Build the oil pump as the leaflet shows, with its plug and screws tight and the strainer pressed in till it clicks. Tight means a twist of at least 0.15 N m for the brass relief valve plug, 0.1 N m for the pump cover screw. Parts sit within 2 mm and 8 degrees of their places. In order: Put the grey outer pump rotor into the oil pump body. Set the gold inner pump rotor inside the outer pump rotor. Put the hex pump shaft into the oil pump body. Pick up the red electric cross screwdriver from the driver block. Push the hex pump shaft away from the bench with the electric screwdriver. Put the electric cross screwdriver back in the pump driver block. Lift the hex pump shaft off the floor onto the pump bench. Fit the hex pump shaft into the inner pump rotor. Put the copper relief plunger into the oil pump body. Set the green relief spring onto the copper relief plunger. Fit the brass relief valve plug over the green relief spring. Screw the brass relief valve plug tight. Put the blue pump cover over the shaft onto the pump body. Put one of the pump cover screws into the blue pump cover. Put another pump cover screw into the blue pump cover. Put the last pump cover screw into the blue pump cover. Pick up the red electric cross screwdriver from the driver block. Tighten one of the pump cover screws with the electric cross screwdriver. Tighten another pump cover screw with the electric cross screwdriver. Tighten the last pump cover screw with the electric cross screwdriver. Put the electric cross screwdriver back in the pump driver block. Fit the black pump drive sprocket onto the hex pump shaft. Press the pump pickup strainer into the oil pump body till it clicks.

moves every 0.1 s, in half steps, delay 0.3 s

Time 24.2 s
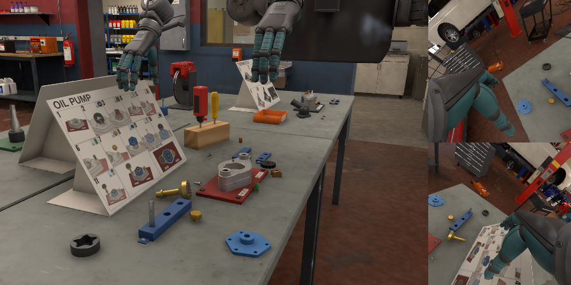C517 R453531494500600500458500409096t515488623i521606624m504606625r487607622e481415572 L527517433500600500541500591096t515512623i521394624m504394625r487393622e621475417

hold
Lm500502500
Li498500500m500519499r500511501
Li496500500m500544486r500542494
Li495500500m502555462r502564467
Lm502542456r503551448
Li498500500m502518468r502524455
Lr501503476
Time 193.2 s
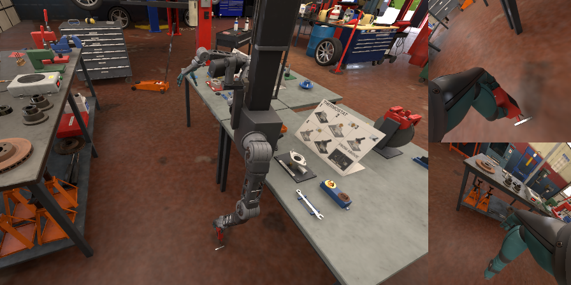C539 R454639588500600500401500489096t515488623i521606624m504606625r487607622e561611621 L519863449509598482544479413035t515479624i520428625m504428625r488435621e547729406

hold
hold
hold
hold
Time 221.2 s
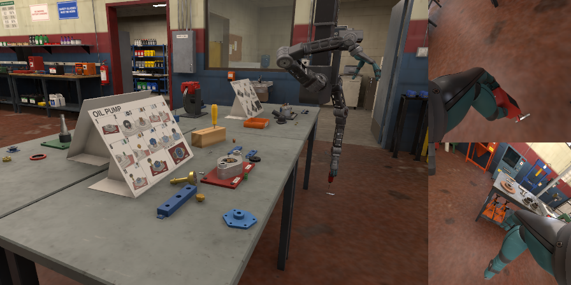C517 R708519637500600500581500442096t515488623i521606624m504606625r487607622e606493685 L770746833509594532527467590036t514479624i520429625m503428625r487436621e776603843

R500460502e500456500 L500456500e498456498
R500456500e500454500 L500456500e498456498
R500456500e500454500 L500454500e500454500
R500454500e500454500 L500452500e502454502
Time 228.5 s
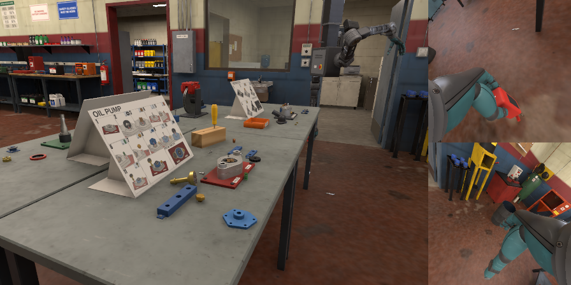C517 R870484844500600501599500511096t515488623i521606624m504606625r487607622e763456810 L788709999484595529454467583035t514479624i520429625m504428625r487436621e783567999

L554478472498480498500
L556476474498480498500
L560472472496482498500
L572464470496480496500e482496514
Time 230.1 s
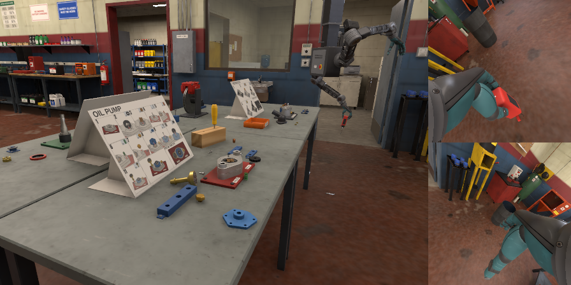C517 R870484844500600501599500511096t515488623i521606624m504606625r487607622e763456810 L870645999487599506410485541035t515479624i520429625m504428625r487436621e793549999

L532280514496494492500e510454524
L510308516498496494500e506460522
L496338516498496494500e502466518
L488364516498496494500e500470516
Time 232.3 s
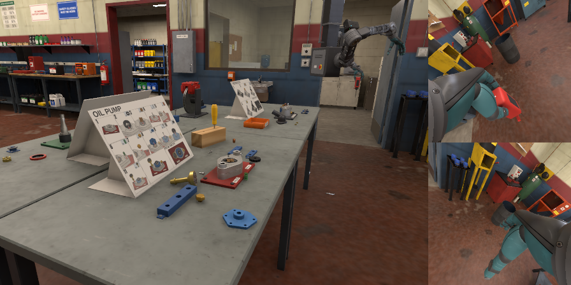C517 R870484843500600500599500511096t515488623i521606624m504606625r487607622e763456810 L886546999500600500405500531035t515479624i520429625m504428625r487436621e797528999

R500500500e544562466 Lr500501500
Re546562470
Re548560474
R504504500t500506501i500494501m500493500r500493500e546552480 Lr500499501
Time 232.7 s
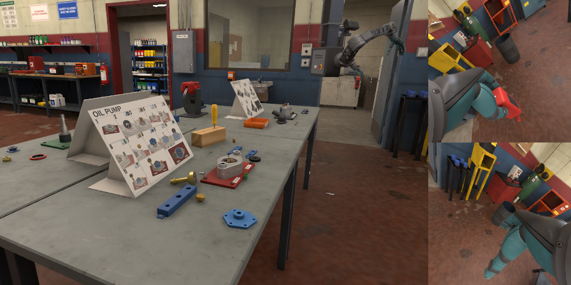C517 R870484844500600501599500511096t515488623i521606624m504606625r487607622e769467803 L886546999500600500405500531035t515479624i520429625m504428625r487435621e797527999

R516518502500504502500t500512501i500488501m500488500r500488500e536532488
R532538506498506502500t500512501i500486501m500488500r500488500 Lr500498501
R550560510498510504500t500513500i500488500m500488500r500488500 Lr500496501
R562574512500512504500t500512500i500489500m500488500r500488500
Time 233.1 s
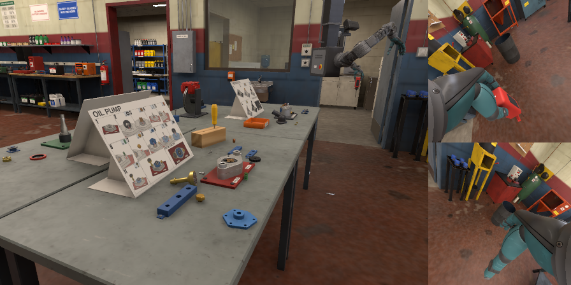C517 R870484844500600501599500511096t515489623i521604625m504605625r488605622e779479798 L886546999500600500405500531035t515479624i520429625m504428625r487436621e797527999

R570584512500514504500t500512500i500489500m500488500r500488500
R574588512500514504500t500512500i500489500m500488500r500488500 Lr500501499
R576590514500514504500t500511500i500489500m500488500r500488500 Li500525491m500514495r501504499
R576590514500514504500t500509500i500495500m500495500r500495500 Lr501505498
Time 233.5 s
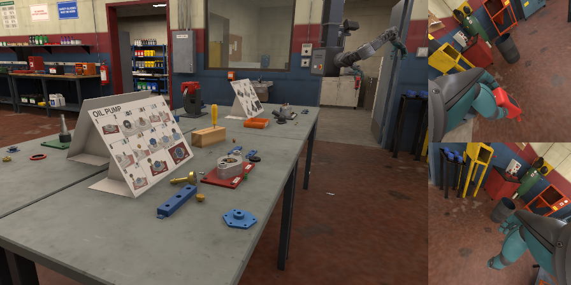C517 R879495845497600500600503505067t515506624i521587626m504589625r488589622e787482797 L886546999500600500405500531035t515479624i520429625m504428625r487434622e797527999

R576590514500514504500t500502500i500496500m500495500r500496500
R576590512500514504500t500502500r500498500
R576590512500516504500t500505499i500494499m500497499
R574590512500516504500t500500499i500499500m500499500
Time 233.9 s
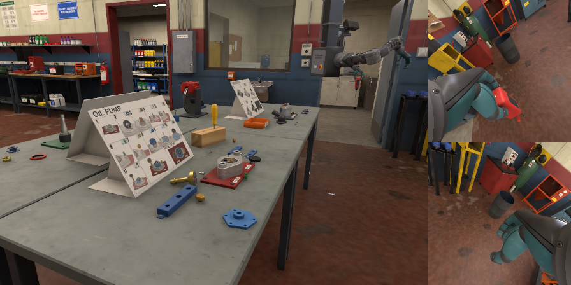C517 R894513848494600501600506495041t515519624i521574626m504575625r488575622e803493797 L886546999500600500405500531035t515479624i521429625m504428625r487434622e797527999

R574590514500514502500t500501500
R570592512500514502500t500499500
R556596508500516502500t500500501
R538600506500518502500
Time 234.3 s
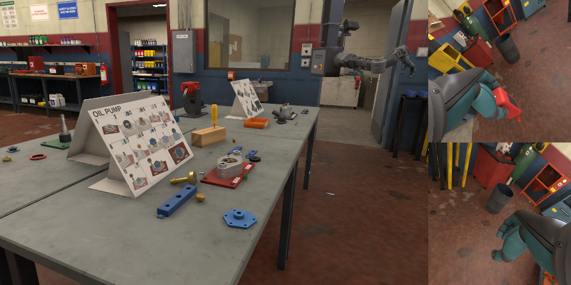C517 R908531850490600502598510485034t515523624i521570625m504572625r488573622e818509803 L886546999500600500405500531035t515479624i521429625m504428625r487435621e797527999

R514604500500518502500
R496608496498518500500
R482612494498518500500
R474614496500520500500
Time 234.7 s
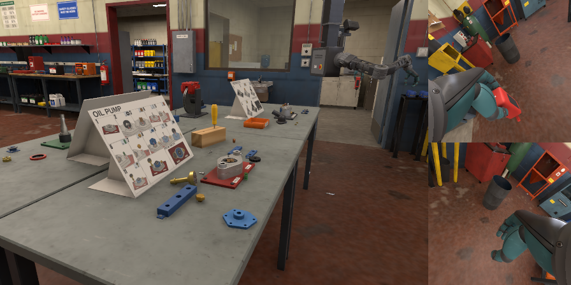C517 R920550852489599504596512474036t515521624i521572626m504572625r488573622e826520809 L886546999500600500405500531035t515479624i521429625m504428625r487435621e797527999

R472614494500520500500
R472612494500520498500
R472614494500520500500
R472614494500520500500e486530508
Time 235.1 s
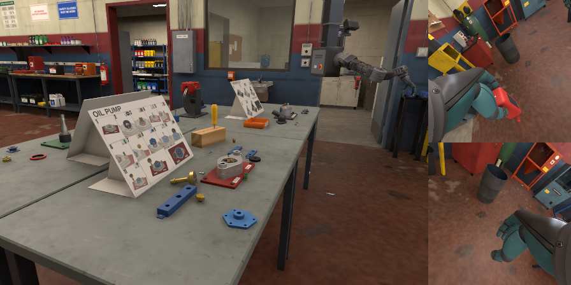C517 R917573851488599504592513462036t515521625i521572626m504572625r488573622e823526809 L886546999500600500405500531035t515479624i521429625m504428625r487435621e797527999

R474614494500520500500e488532512
R474614494500520500500e488536516
R472614494500520500500
R474604494500518500500
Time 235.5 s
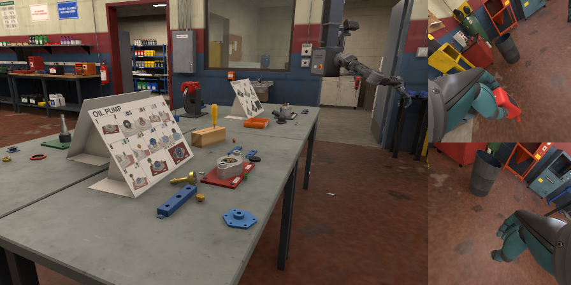C517 R911596850489599506586512450036t515521625i521572626m504572625r488573622e819532810 L886546999500600500405500531035t515479624i521429625m504428625r487435621e797527999

R484566496
R496524498500504498500
R502500500
hold
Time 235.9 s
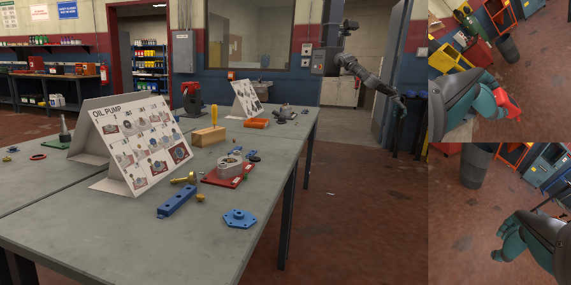C517 R906618849490599508578513439036t515521625i521572626m504572625r488573622e816540814 L886546999500600500405500531035t515479624i521429625m504428625r487435621e797527999

hold
R492526500500506500500
R478566496500514500500
R458596496500520502500
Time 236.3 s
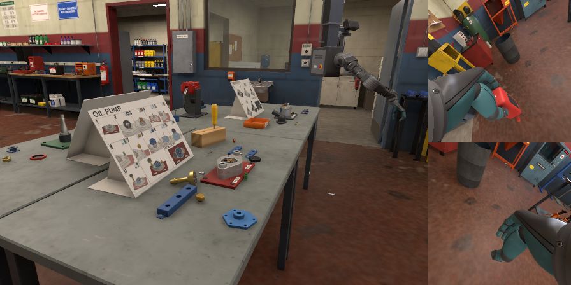C517 R905621849491599508577512437036t515521625i521572626m504572625r488573622e816541815 L886546999500600500405500531035t515479624i521429625m504428625r487435621e797527999

R442598500500522500500
R428586500500524500500e472528510
R416576500500526500500e466522504
R408570500500528500500e462522504
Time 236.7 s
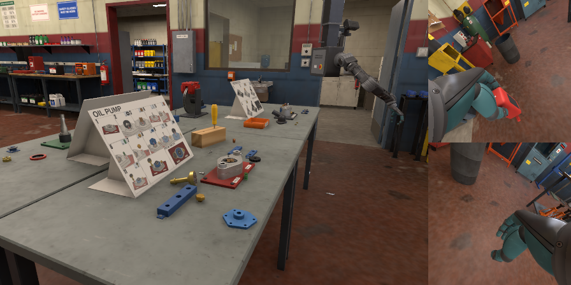C517 R901632848491599509572512432036t515521625i521572626m504572625r488573622e814546818 L886546999500600500405500531035t515479624i521429625m504428625r487435621e797527999

R404568504500528500500e458524508
R404568504500528500500e460524510
R404568504500528500500e460524514
R404570502498528500500e460526516
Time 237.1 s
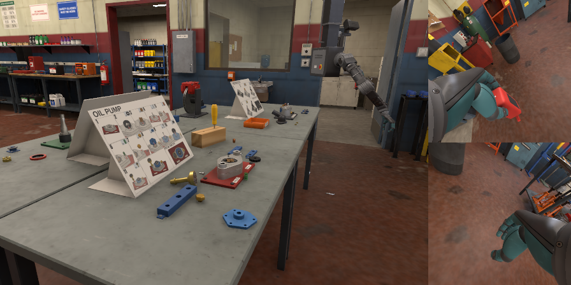C517 R885648848493599510559512420036t515521625i521572626m504572625r488573622e808551819 L886546999500600500405500531035t515479624i521429625m504428625r487435621e797527999

R404570502498526500500
R404570502500526500500
R406568502500528500500
R406568502500528502500
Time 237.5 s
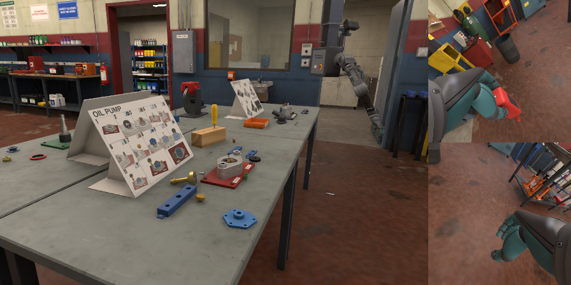C517 R865662849495599511542512410036t515521625i521572626m504572625r488573622e799556822 L886546999500600500405500531035t515479624i521429625m504428625r487435621e797527999

R404566504500528502500
R402564504500528500500e464520528
R398558502500526500500e464516526
R396552500500524500500e462514522
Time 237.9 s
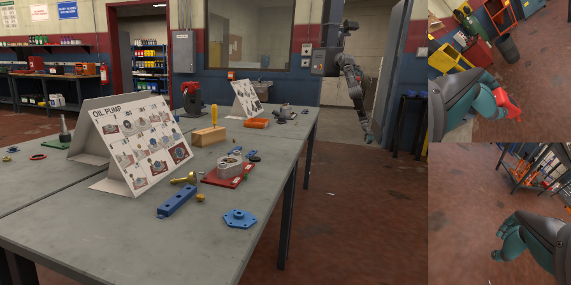C517 R846675849497599512525512404036t515521625i521572626m504572625r488573622e791561827 L886546999500600500405500531035t515479624i521429625m504428625r487435621e797528999

R392544498500524500500e456510520
R390540498500526500500e456508520
R388536498500526500500e452508524
R390536500500524500500e438510534
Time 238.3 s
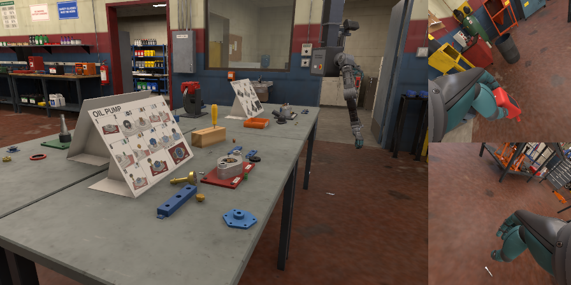C517 R828686850499599512509512401036t515521625i521572626m504572625r488573622e783565832 L886546999500600500405500531035t515479624i521429625m504428625r487435621e797527999

R388536500500524500500e424512548
R394534498500522500500e424510556
R404530498498520500500e434508556
R426524498498516500500e452506548
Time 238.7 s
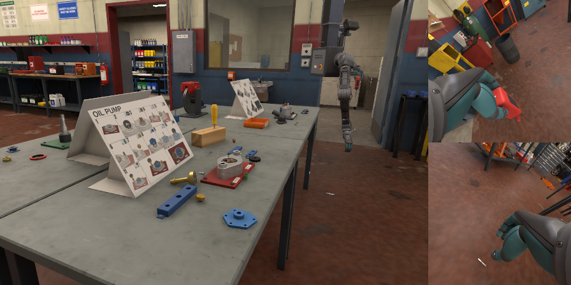C517 R804695849502599512489512401036t515521625i521572626m504572625r488573622e773567837 L886546999500600500405500531035t515479624i521429625m504428625r487435621e797527999

R446518498500512500500e466504540
R468510498500508500500e480502526
R486504500
Lt505460485i499524492m500514496r501504499
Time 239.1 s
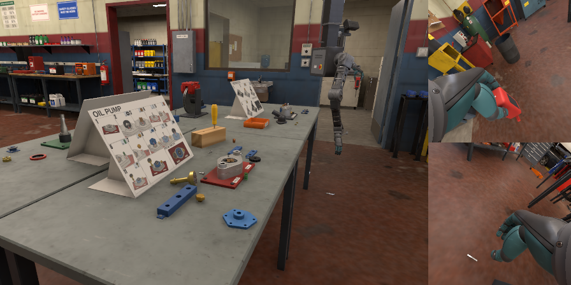C517 R784701849503599512476512404036t515521625i521572626m504572625r488573622e760568848 L886546999500600500405500531035t515479624i521429625m504428625r487435621e797528999

hold
hold
Lr500501500
R500504500 L500502500
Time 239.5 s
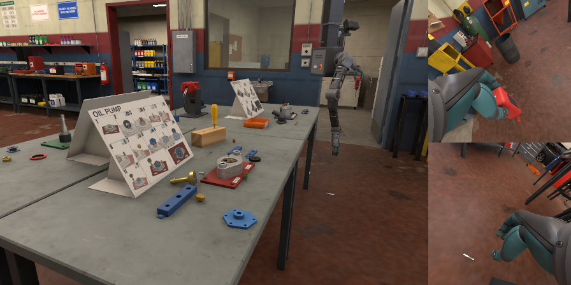C517 R780702849504599512472512405036t515521625i521572626m504572625r488573622e757568851 L886546999500600500405500531035t515479624i521429625m504428625r487435621e797527999

R502512500e500512502 L502510500e502512500
R502520502e498520500 L500518500e502522500
R500528502e498528498 L500526500e502530500
R498532500e498534498 L500530500e502534500
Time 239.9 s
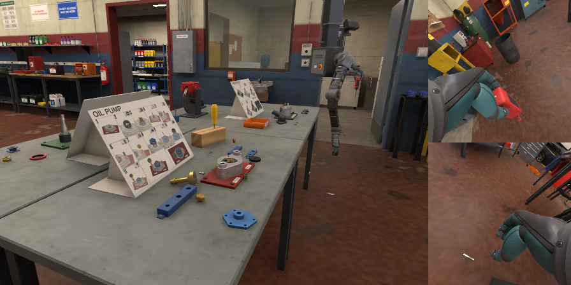C517 R780703849503599512472512405036t515521625i521572626m504572625r488573622e757569851 L886546999500600500405500531035t516479624i521429625m504428625r487435622e797527999

R500540500e500540500 L500538500e502542500
R502548500e502546504 L500546500e500546500
R502554500e508550508 L500552500t502460485r501500500e498546500
R500552500e506550506 L500552500e498544500
